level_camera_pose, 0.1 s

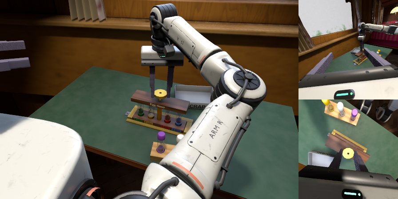R 41 424 595, 0 100 0, -100 0 0, 43. L -353 250 541, 86 13 50, 50 -2 -86, 128. Base. Camera 563, 0 60 80, 100 0 0
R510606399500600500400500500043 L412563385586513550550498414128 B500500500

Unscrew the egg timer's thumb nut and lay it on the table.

R510605399500600500402500518033
